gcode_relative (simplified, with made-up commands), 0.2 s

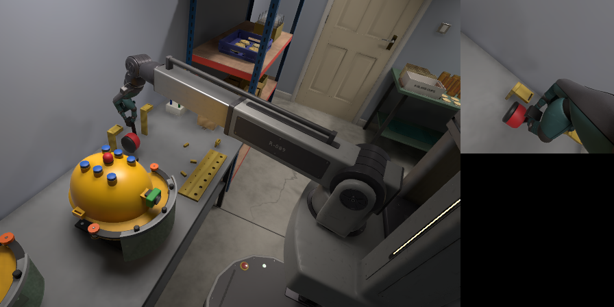R 823 -119 177, -29 -1 -96, 96 2 -29, 2, tips 15 31 121, 16 64 122, 7 33 70, -8 29 66, -17 30 59. Base. Camera 244 534 782, 18 -74 -65, -91 -38 18

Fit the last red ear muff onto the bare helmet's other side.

G91 G1 X-20.6 Y4.9 Z9.4 A0.0 B0.0 C0.0 S0.0
